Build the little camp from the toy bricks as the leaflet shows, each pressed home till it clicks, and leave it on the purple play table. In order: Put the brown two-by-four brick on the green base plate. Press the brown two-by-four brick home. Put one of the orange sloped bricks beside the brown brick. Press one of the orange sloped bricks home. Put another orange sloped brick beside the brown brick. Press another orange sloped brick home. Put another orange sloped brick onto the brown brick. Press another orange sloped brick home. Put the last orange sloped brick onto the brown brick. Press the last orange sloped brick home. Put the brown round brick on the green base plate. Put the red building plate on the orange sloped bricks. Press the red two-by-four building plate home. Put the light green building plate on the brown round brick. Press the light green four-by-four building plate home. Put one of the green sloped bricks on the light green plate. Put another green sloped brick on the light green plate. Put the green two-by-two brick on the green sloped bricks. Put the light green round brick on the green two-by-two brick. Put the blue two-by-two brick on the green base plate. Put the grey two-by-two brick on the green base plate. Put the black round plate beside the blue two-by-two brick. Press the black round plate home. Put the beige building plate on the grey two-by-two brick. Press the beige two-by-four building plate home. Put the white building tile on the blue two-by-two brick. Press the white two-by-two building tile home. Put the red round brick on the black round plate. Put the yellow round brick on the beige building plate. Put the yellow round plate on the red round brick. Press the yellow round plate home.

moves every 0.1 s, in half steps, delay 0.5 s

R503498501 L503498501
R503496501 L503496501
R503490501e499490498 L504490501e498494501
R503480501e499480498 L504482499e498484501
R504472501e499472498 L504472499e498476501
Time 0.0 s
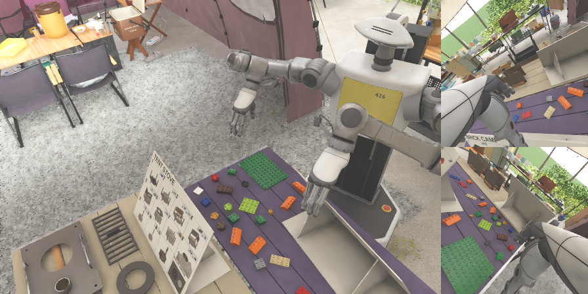C542 R509712517500600500438500421104t509490633i525612635m507613635r489613631e509692617 L552685401500600500561500579104t509510633i525388635m507387635r489387631e650662393

R504466501e499466498 L503466501e498470501
R502458499e497460497 L503458501e496464501
R502452499e497456497 L503452501e496460501
R503452501e497454499 L503452501e496458501
R503456501e499458498 L503458501e498462501
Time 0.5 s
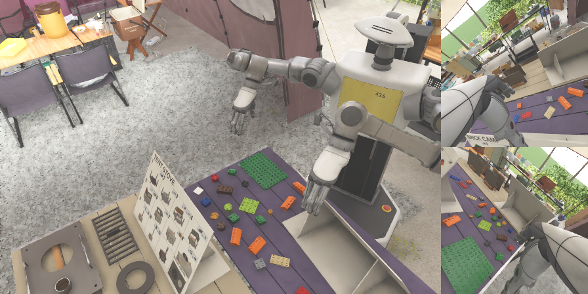C542 R509710517500600500438500421104t509490633i525612635m507613635r489613631e509690617 L552684401500600500561500579104t509510633i525388635m507387635r489387631e650660393

R503460501e499460498 L504460501e498464501
R503462501e499462498 L504462501e498466501
R503468501e500466500 L504466499e497470499
R503460501e499460498 L502460499e497464499
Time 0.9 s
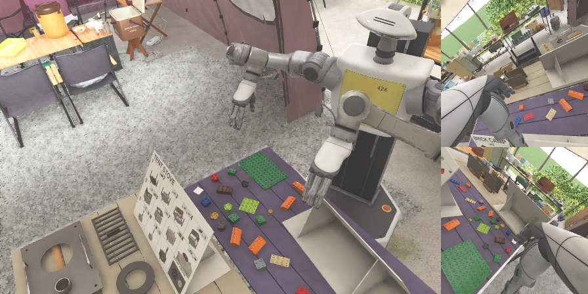C542 R509703517500600500438500421104t509490633i525612635m507613635r489613631e509682616 L552677401500600500561500579104t509510633i525388635m506387635r489387631e649653393

R503454501e499454498 L503456501e498458501
R503458501e499460498 L503460501e498462501
R504460501e499460498 L504460501e498464501
R504458499e499458498 L504458501e498462501
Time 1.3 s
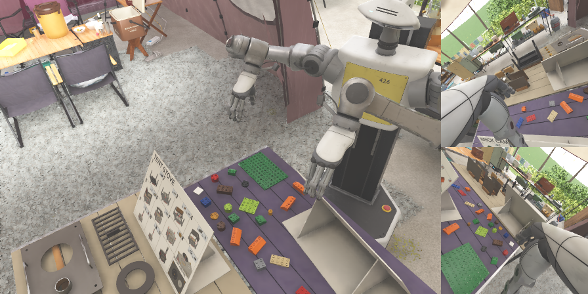C542 R509693517500600500438500421104t509490633i525612635m507613635r489613631e509674616 L552667401500600500561500579104t509510633i525388635m507387635r489387631e649644393

R502458499e499458498 L504458501e498460501
R503460501e500460500 L503460501e498462501
R503462501e500462500 L503462501e498466501
R503462501e499462498 L503462501e498466501
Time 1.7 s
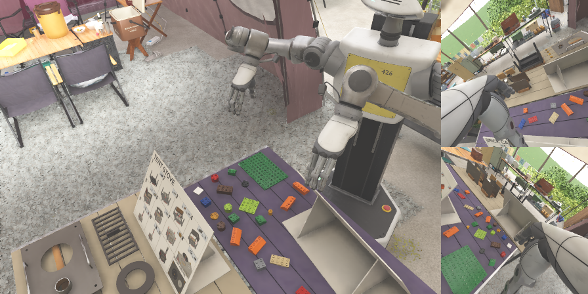C542 R509685517500600500438500421104t509490633i525612635m507613635r489613631e509666616 L552659401500600500561500579104t509510633i525388635m507387635r489387631e649636393

R503462501e499464498 L504464501e497466499
R504458501e499458498 L504458499e497462499
R504454501e499452498 L504454501e498458501
R504456501e499456498 L503454501e496460501
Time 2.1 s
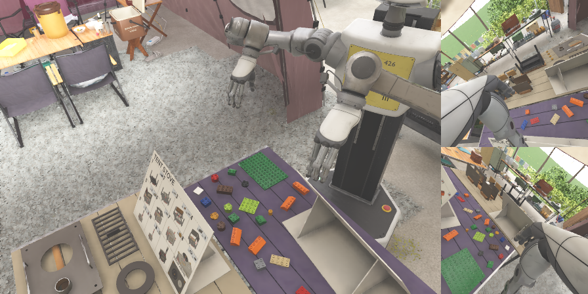C542 R509677517500600500438500421104t509490633i525612635m507613635r489613631e509657616 L552650401500600500561500579104t509510633i525388635m507387635r489387631e649628393

R503456501e499458498 L503456501e496460501
R503456501e499456498 L503458501e498460501
R503460501e500458500 L504460501e498462501
R504460501e499460498 L504460501e498464501
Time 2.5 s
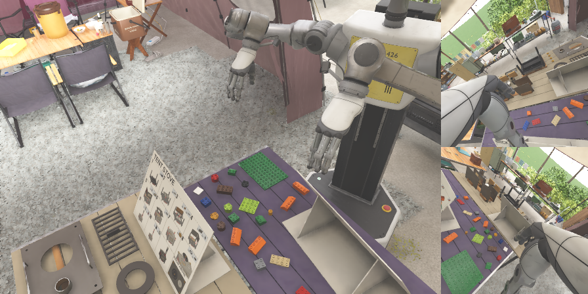C542 R509670517500600500438500421104t509490633i525612635m507613635r489613631e509650616 L552644401500600500561500579104t509510633i525388635m507387635r489387631e649620393

R504460501e499462498 L504460501e498464501
R503460501e499460498 L504460501e498464501
R503462501e499462498 L504464501e497466499
R503458501e499458498 L503460501e497464499
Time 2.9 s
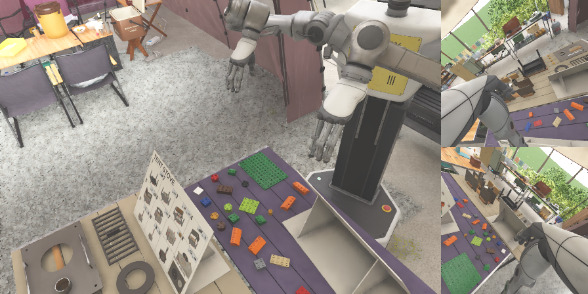C542 R509660517500600500438500421104t509490633i525612635m507613635r489613631e509641616 L552633401500600500561500579104t509510633i525388635m507387635r489387631e649611393

R504454501e499452498 L503454501e496458501
R504458501e499456498 L504456501e498460501
R504458501e499460498 L504458501e498462501
R503460501e499460498 L504460499e497462499
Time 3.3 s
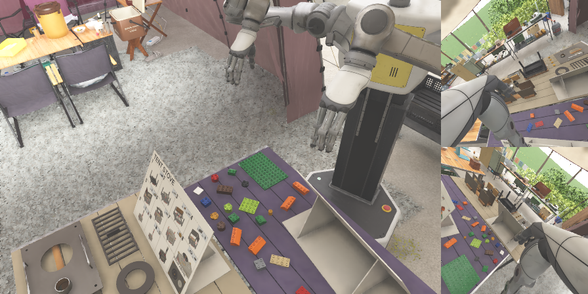C542 R509652517500600500438500421104t509490633i525612635m507613635r489613631e509633616 L552625401500600500561500579104t509510633i525388635m507387635r489387631e649603393

R503466501e501462502 L504468499e499464498
R503476501e500472500 L504476501e499474498
R504484501e499482498 L503484501e498484501
L503492501e496496501
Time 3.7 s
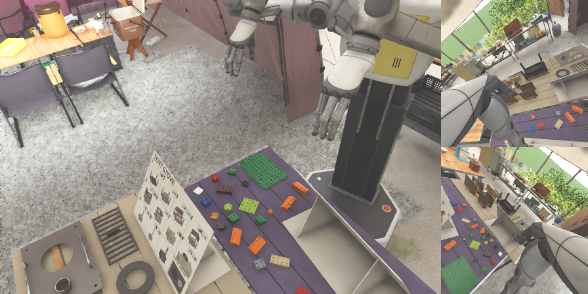C542 R509643517500600500438500421104t509490633i525612635m507613635r489613631e509624616 L552617401500600500561500579104t509510633i525388635m507387635r489387631e649594393

hold
hold
hold
hold
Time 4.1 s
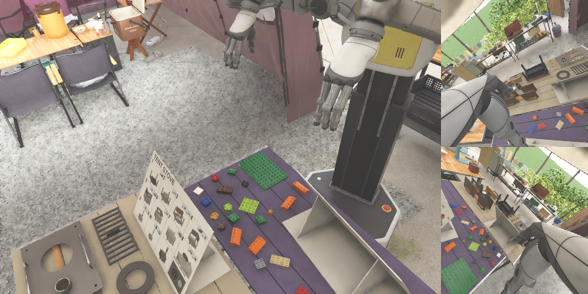C542 R509637517500600500438500421104t509490633i525612635m507613635r489613631e509617617 L552610400500600500561500579104t509510633i525388635m507387635r489387631e650587393

B502502499
B509509497
B519519494
B529529490
B537536488
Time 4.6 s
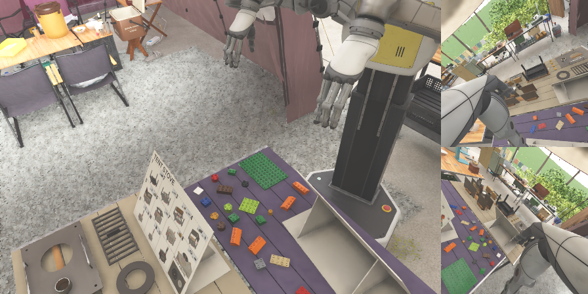C542 R509636517500600500438500421104t509490633i525612635m507613635r489613631e509616617 L552609401500600500561500579104t509510633i525388635m507387635r489387631e650586393

B542541486
B545544485
B545544485
B542541486
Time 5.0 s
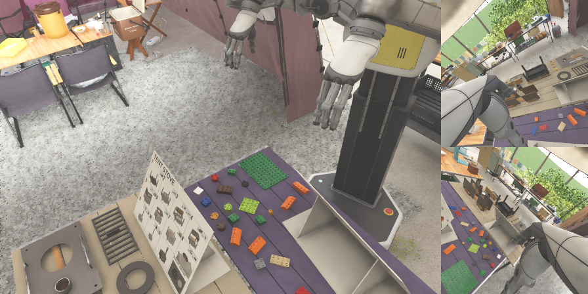C542 R510636513500600499437500422104t509490633i525612635m507613635r489613631e510616612 L551609396500600499562500578104t509510633i525388635m507387635r489387631e649586388

B536535488
B528528490
B520519494
B510509497
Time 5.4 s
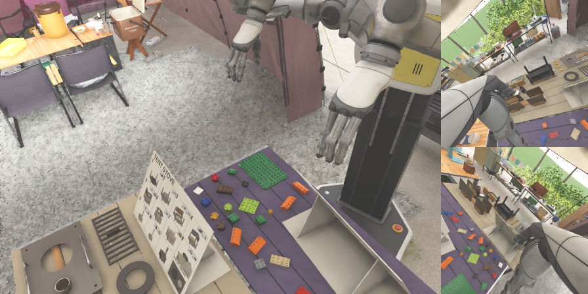C542 R511636494500600500435500424104t509490633i525612635m507613635r489613631e516615594 L549610375500600500565499576104t509510633i525388635m506387635r489387631e646586364

hold
hold
hold
hold
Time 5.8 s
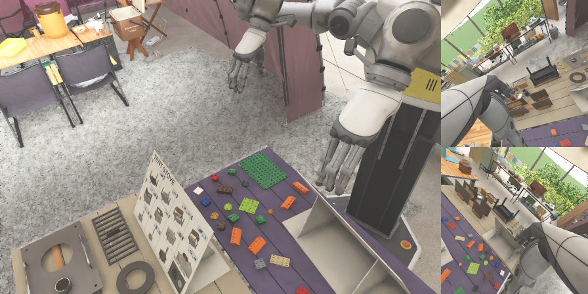C542 R512636477500600500432500427104t509490633i525612635m507613635r489613631e521616577 L545610357500600500568499573104t509510633i525388635m507387635r489387631e641586343

hold
hold
hold
hold
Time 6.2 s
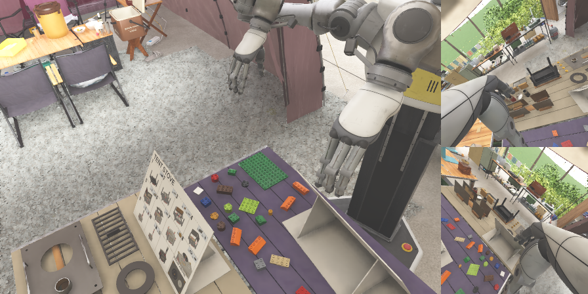C542 R512636476500600500432500427104t509490633i525612635m507613635r489613631e521617575 L545609356500600500568500573104t509510633i525388635m507387635r489387631e641586339

hold
hold
hold
Ri498500500m499486499r500495501
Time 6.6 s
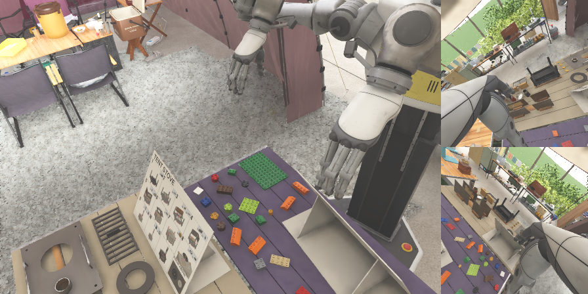C542 R512636475500600500432500427104t509490633i525612635m507613635r489613631e521616574 L545610355500600500568500573104t509510633i525388635m506387635r489387631e641586339

Ri495500500m498458489r499471498
Ri493500500m500441463r499437474
Ri494500499m501455449r500440447
Rm502480461r505468450
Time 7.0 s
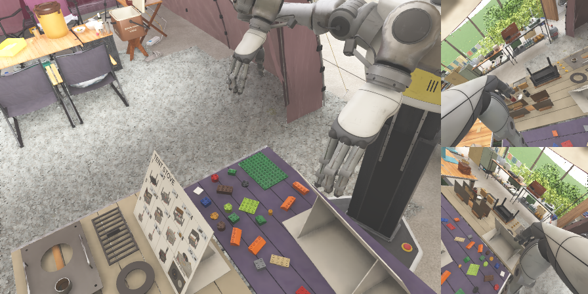C542 R512636476500600500432500427104t509490633i525612635m507613635r489613631e521616575 L544609356500600500568500573104t509510633i525388635m507387635r489387631e641586339

Rr502493472
Rm500499495r500499491
Rr500500494
Rr500501496
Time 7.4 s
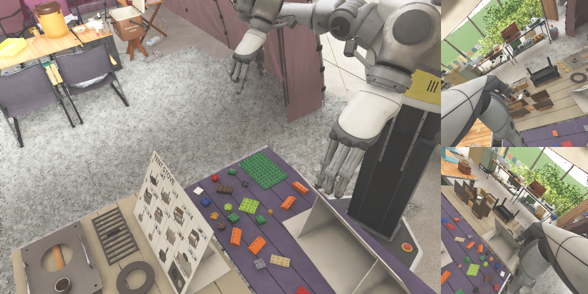C542 R512636475500600500432500427078t509490633i519612635m505557609r484559616e521616575 L545609355500600500568500573104t509510633i525388635m507387635r489387631e641586339

R508498497497500499500
R514502491495500493500
R521504482491502486500e498496501
R527506476485502482500e503494501
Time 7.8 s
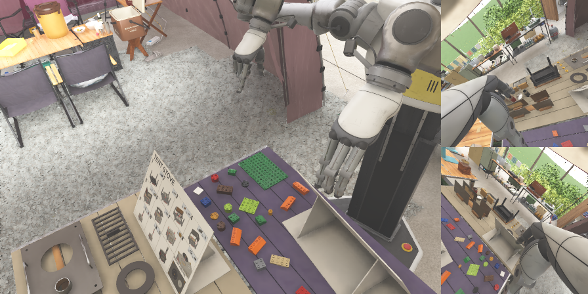C542 R512636475500600500432500427071t509490633i517608636m506547581r489542575e521616575 L544609356500600500568500573104t509510633i525388635m507387635r489387631e641586339

R538508468481502475500e502502499
R546506463478504467500e499506498
R553504456473508459500e502506499
R559500452470512451500e503506501
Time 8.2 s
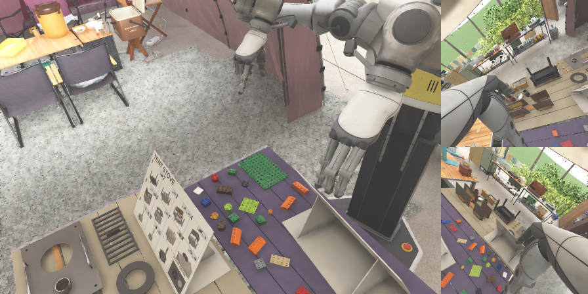C542 R514636474504600498432501427071t509490633i517608636m506547580r490543572e521617574 L545609356500600500568500573104t509510633i525388635m507387635r489387631e641586339

R563492449467516442500e503512503
R562482447466520433500e503510501
R556472447465524423500e505510502
R547462446466530414500e504514505
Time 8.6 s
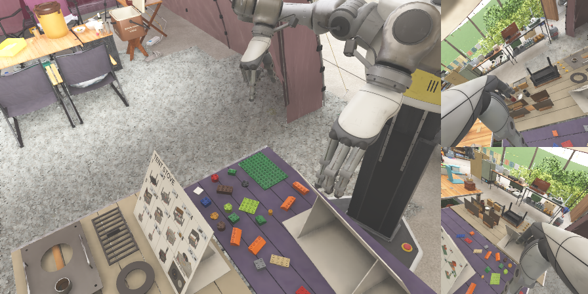C542 R522638466523596483430504429071t509490633i517608636m506547580r490543572e521616575 L544609356500600500568500573104t509510633i525388635m507387635r489387631e641586339

R532456446466536404500e504516505
R512448449468542397500e503516503
R488446453472548389500e503516501
R464452457475552380500e500514500
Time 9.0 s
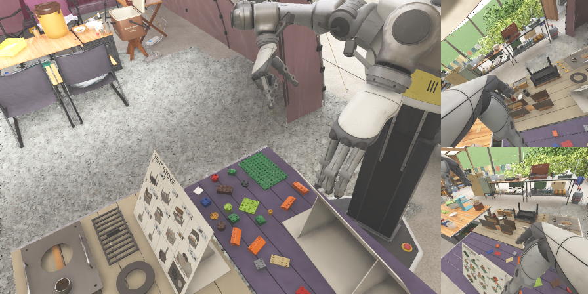C542 R536635453556571459427520435071t509490633i517608636m506547580r490543572e522617575 L544609356500600500568500573104t509510633i525388635m507387635r489387631e641586339

R438466467477556373500e500514494
R410490478478560370500e500514494
R387518493479566367500e499510496
R370550509480572365500e497508497
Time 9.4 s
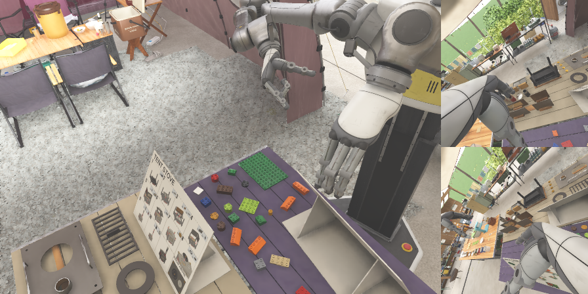C542 R541623441571511430437555445071t509490633i517608636m506547580r490543572e523619576 L544609356500600500568500573104t509510633i525388635m507387635r489387631e641586339

R366564530475576362500e496508495
R373566542468576365500e493508492
R392552548460572374500e491510486
R410538546451566384500e490516482
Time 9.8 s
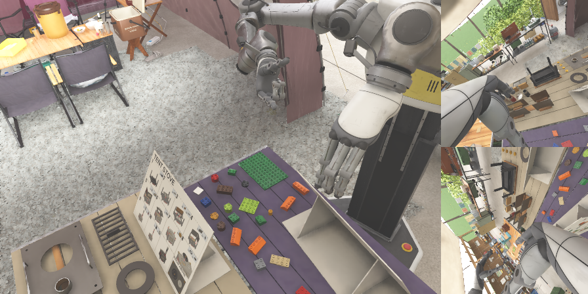C542 R523616434517453414484585450071t509490633i517608636m506547580r490543572e523621576 L545609356500600500568500573104t509510633i525388635m507387635r489387631e641586339

R428530544445564390500e487516481
R445532542441562398500e488520479
R459536542439562405500e488520479
R471540540439564411500e488522477
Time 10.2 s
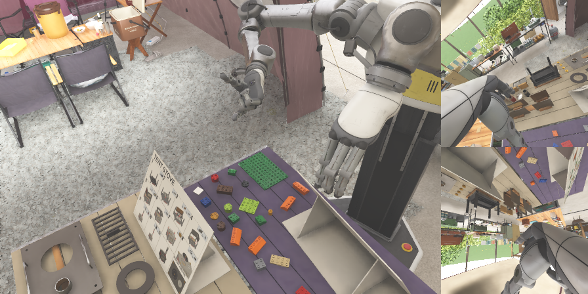C542 R492629441430464439530563428071t509490633i517608636m506547580r490543572e523623575 L544609356500600500568500573104t509510633i525388635m507387635r489387631e641586339

R483542536439564415500e488518477
R492544532441564423500e488516477
R500544532448566429500e487520475
R507544532452568436500e487520475
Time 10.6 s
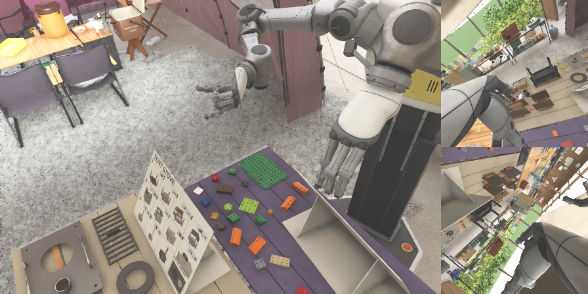C542 R476639452403517483518505402071t509490633i517608636m506547580r490543572e521626572 L544609355500600500568500573104t509510633i525388635m507387635r489387631e641586339

R512544530458568440500e485514476
R519544529463566447500e488516477
R523542528469564454500e490518476
R524536527475562460500e490518476
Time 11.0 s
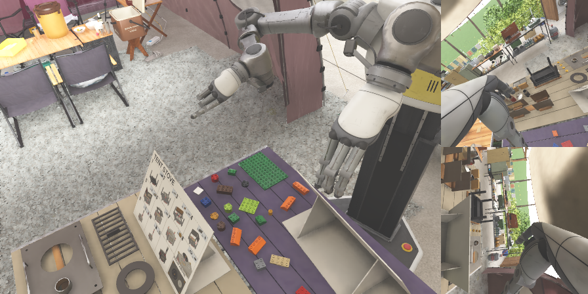C542 R473651461427568504464467413071t509490633i517608636m506547580r490543572e519630569 L544609356500600500568500573104t509510633i525388635m507387635r489387631e641586339

R524532526482558466500e488514477
R523526524486552473500e488510477
R522522522490546478500e491510480
R522516520493542481500e491510480
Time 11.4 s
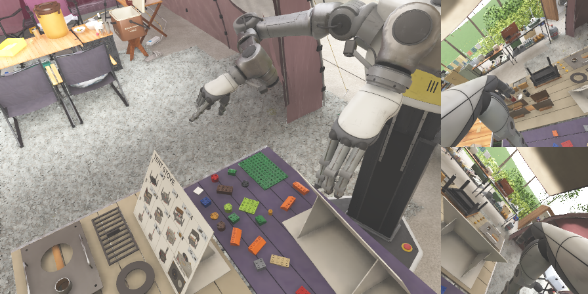C542 R476662467463593506417470452071t509490633i517608636m506547580r490543572e517633565 L544609355500600500568500573104t509510633i525388635m507387635r489387631e641586339

R521512518495536485500e492508482
R518510515498528488500e493506486
R514506510499522492500e493506486
R511502507501516496500e494504487
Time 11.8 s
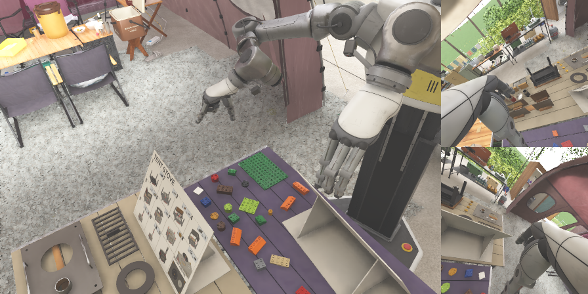C542 R482669472488599502401488492071t509490633i517608636m506547580r490543572e516635562 L544609355500600500568500573104t509510633i525388635m507387635r489387631e641586339

R508500506501510497500
hold
hold
hold
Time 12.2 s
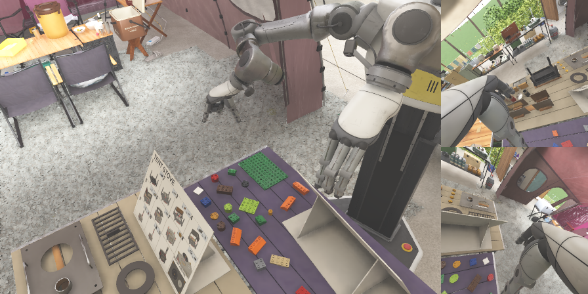C542 R486672476498600500401498516071t509490633i517608636m506547580r490543572e515637560 L544609356500600500568500573104t509510633i525388635m507387635r489387631e641586339

hold
R504498501
R506496500
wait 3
R500518500t501504501i500501500e497490503
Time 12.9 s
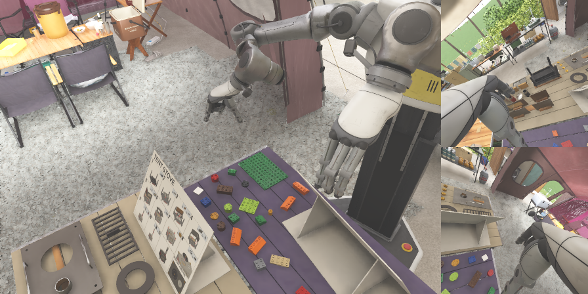C542 R487673476500600500403500523071t509490633i517608636m506547580r490543572e514637558 L544609356500600500568500573104t509510633i525388635m507387635r489387631e641586339

R497544499t501508501i499497500e498488505
R494568500t502510501i500494500e505510502
R492584501t502510500i500491500e513534500
R494596500498500501500t500502500i500498500r500500499e518546498
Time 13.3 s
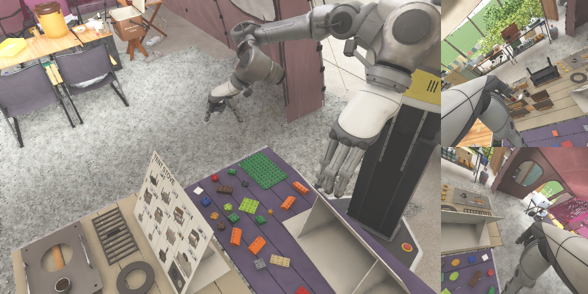C542 R487672476500600500403500523071t509490633i517608636m506547580r490543572e514637558 L544609356500600500568500573104t509510633i525388635m506387635r489387631e641586339

R494600500t500498499i500502499r499500500e520550495
R496600499t500500499i500499500e521552493
R498600501t500502500i500498500e523552492
R501600502t500511501i500490501m500500498r500500498e526556491
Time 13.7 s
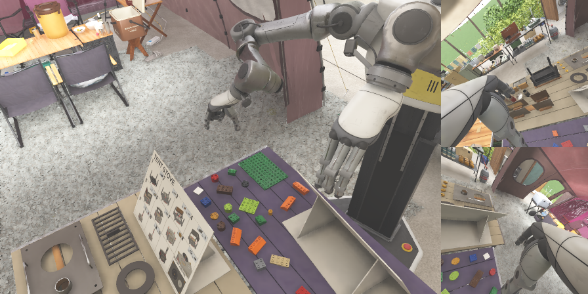C542 R486681476500600501403500523061t510498634i516603636m506547580r490543572e515637559 L545609356500600500568500573104t509510633i525388635m507387635r489387631e641586339

R506600504t500502500i500498499m501500500r501500500e535564490
R512600504t500505500i500498500r501500500e535562490
R516600503t500497500i500504500m500500501e531554487
R515598501i500502500e528548484
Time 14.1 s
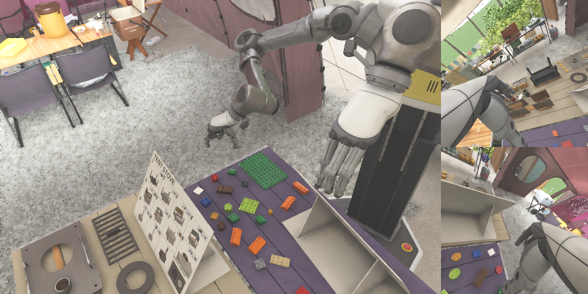C542 R484705476500600500403500523056t511501633i516600636m506547580r489543571e519646559 L544609356500600500568500573104t509510633i525388635m506387635r489387631e641586339

R515590499e527544480
R513572500e521536482
R509552501e514526487
R506528500
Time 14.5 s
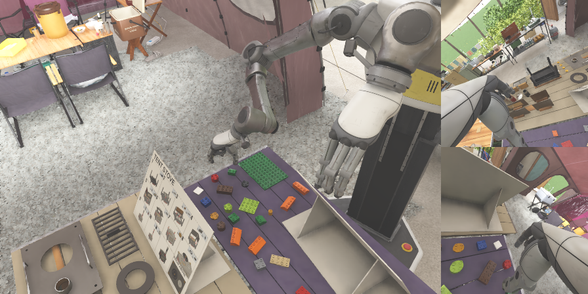C542 R485726476500600500403500523048t511507634i516596636m507547580r490543571e525658557 L544609356500600500568500573104t509510633i525388635m507387635r489387631e641586339

hold
hold
hold
R492514496t500501500i500499500
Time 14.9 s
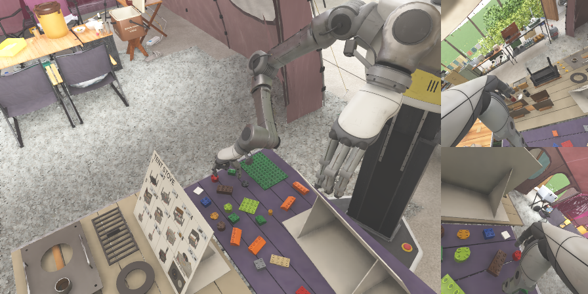C542 R487744476500600500403500523052t511504634i516598636m507547580r490543571e530667554 L544609355500600500568500573104t509510633i525388635m507387635r489387631e641586339

R482530491t500502500i500496500
R482540489t500499500i500499500
R487540492
R495534498t500506500i500494500m500500499r500500499
R500524500t500499500i500499500m500501500r500500501
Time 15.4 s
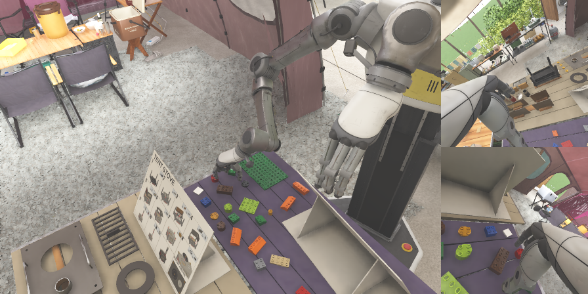C542 R487746476500600500403500523052t511504634i516598636m507547580r490543571e531669553 L544609356500600500568500573104t509510633i525388635m507387635r489387631e641586339

R502518499m500500501r500500501
R502512499t500499500i500503500m500500501
R502510499
R503508501e497502492
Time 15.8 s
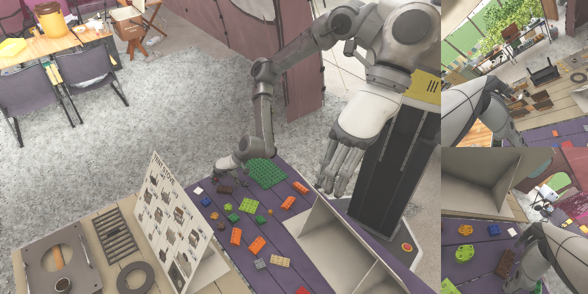C542 R484755475500600500403500523051t511504634i516596636m507547580r490543571e532673549 L544609355500600500568500573104t509510633i525388635m507387635r489387631e641586339

R503508501e495500493
R502508499
hold
Rt500499500i501499500
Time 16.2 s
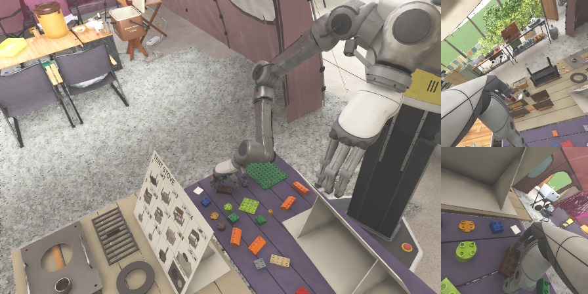C542 R483759474500600500403500523050t511504634i516594636m507547581r490543572e533675547 L545609356500600500568500573104t509510633i525388635m507387635r489387631e641586339

Rt500506500i501491500m500500498r500500498
Rt500513500i501485500m500500496r500500497
Rt500515500i501484500r500500497
R504494501t500510499i501493500m500500497r500500497
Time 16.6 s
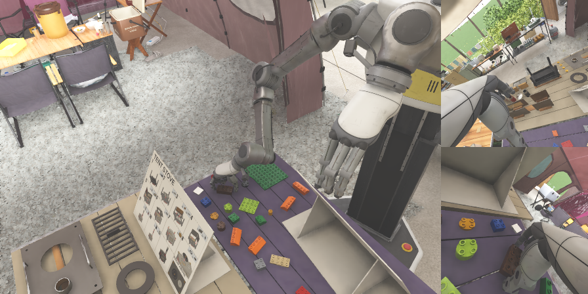C542 R483761474500600500403500523049t511506634i516595635m507547581r490543572e533675546 L545609356500600500568500573104t509510633i525388635m507387635r489387631e641586339

R505486502t500507499i501492499m500500497r500500497
R501486502t500512498i501487498m500500497r500500497
Rt500515499i501483498m500500497r500500497
Rt501518498i501483498m500500497r500501497
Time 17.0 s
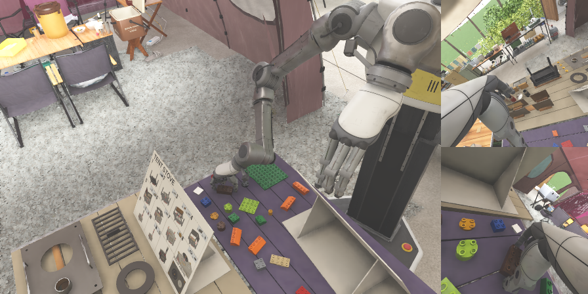C542 R483761474500600500403500523042t512510634i516590635m507547579r490543570e533675546 L545609356500600500568500573104t509510633i525388635m507387635r489387631e641586339

Rt501519498i501483498m500500497r500501497
Rt501519498m500500497r500501497
Rt501518498m500500497
Rt501518498m500501498r499501499
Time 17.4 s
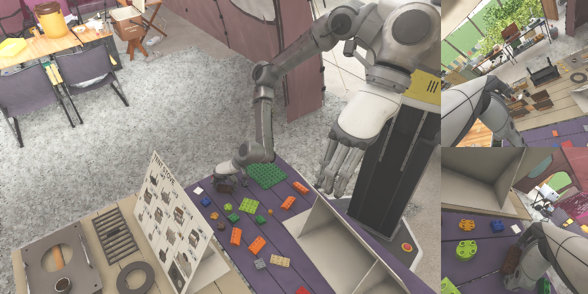C542 R483760474500600500403500523039t512512634i517587635m507547575r490543566e533674547 L544609355500600500568500573104t509510633i525388635m507387635r489387631e641586339

Rt501518498m500501498r499502499
Rt501518498
Rt501518498i501482498
Rt501518498
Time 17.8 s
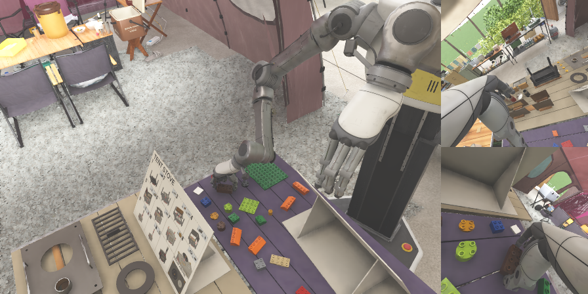C542 R483760474500600500403500523038t512512634i517586635m507547571r490544563e533674547 L545609355500600500568500573104t509510633i525388635m507387635r489387631e641586339

Rt501518498
R504494501500498500500t501518498
R508478504500496500500t501518498
R515462512500492500500t501518498
R531458527500482500500t501518498
R549462544500472500500t501518498e500452568
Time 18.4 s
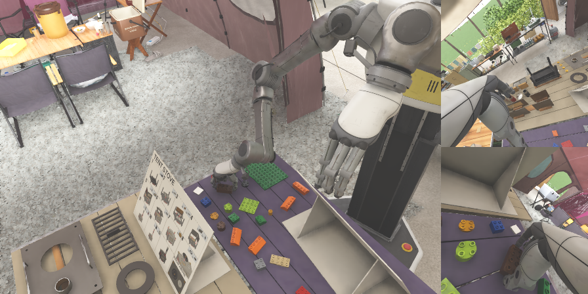C542 R483760474500600500403500523039t512512634i516586635m507548568r489547560e533674547 L544609356500600500568500573104t509510633i525388635m507387635r489387631e641586339

R559468554500466500500t501518498e503442575
R561476555500464500500t501518498e507440574
R561480555499464498500t501518498e509440569
R561482555499464498500t501518498e510438564
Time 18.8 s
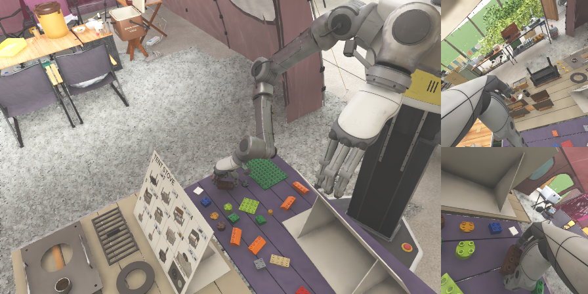C542 R485754476500600500402500518039t512512634i516586636m507548568r489547560e533672550 L544609355500600500568500573104t509510633i525388635m507387635r489387631e641586339

R564484556500462500500t501518498e513438561
R567490559500462500500t501518498e517440555
R575500563499462498500t501518498e524446551
R579510562499464498500t501518498e529458547
